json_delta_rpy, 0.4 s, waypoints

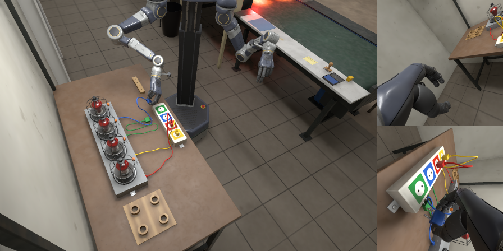R 534 -194 96, 34 -52 -78, 84 55 0, 29, tips 15 25 124, 23 69 125, 6 69 125, -10 42 56, -22 41 51. L 452 428 277, 34 -5 -94, -93 14 -34, 42, tips 15 -18 125, 24 -75 125, 6 -75 125, -10 -40 66, -21 -39 60. Base. Camera 1517 52 1117, -63 0 -78, -7 100 6

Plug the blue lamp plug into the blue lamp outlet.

{"right": {"position": {"x": 5.0, "y": 40.9, "z": 3.1}, "rotation": {"roll": -14.9, "pitch": -9.5, "yaw": 1.2}, "grip": 0.15, "thumb": {"thumb_x": 1.8, "thumb_y": 27.0, "thumb_z": -9.0}, "index": {"index_x": -1.3, "index_y": -12.9, "index_z": -3.5}, "middle": {"middle_x": -0.4, "middle_y": -13.7, "middle_z": -5.0}, "ring": {"ring_x": -0.1, "ring_y": 0.6, "ring_z": -0.1}, "little": {"little_x": 0.6, "little_y": 0.1, "little_z": 0.7}}, "left": {"position": {"x": -0.1, "y": 0.3, "z": -0.3}, "thumb": {"thumb_x": -0.4, "thumb_y": 0.4, "thumb_z": 0.0}, "index": {"index_x": -0.2, "index_y": 0.2, "index_z": -0.3}, "middle": {"middle_x": -0.1, "middle_y": 0.4, "middle_z": 0.1}, "ring": {"ring_x": 0.0, "ring_y": 0.0, "ring_z": -0.3}, "little": {"little_x": 0.2, "little_y": 0.1, "little_z": 0.0}}, "base": {"forward": 0.0, "left": -0.1, "turn_left": 0.0}}
